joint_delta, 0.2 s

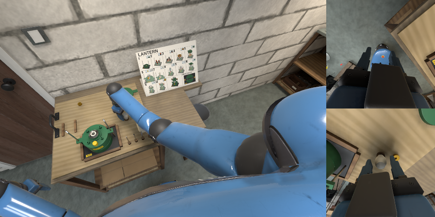R joints -25 40 54 0 -93 -19, 608 26 69, 0 0 -100, 69 -72 0, 53. L joints 45 -2 117 0 -111 -8, 327 462 82, 6 6 -100, 60 -80 -1, 54. Torso joints 721. Base. Camera 97 -26 815, 52 -20 -83, -36 -93 0

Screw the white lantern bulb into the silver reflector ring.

R500500491500510500500 B500500500
